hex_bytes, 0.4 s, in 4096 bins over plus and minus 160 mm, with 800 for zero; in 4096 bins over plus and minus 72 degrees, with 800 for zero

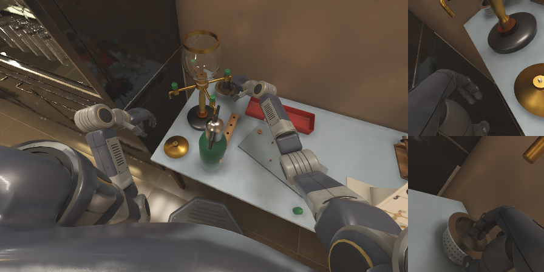R 138 563 599, -17 92 35, -40 -39 83, 34, tips 15 22 124, 23 71 125, 6 72 125, -10 40 66, -21 39 60. L -233 532 341, 0 100 0, -39 0 -92, 36, tips 15 -21 124, 23 -72 126, 6 -72 125, -10 -41 66, -21 -39 60. Base. Head 12 60. Camera 625, 0 86 50, 100 0 0

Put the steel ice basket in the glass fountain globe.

7FF7968FA800800800C2A8038358018007A38017FF7B68008008008008008008008008008008008008009F2800800800800800800800800800800800800800800800800800800800800
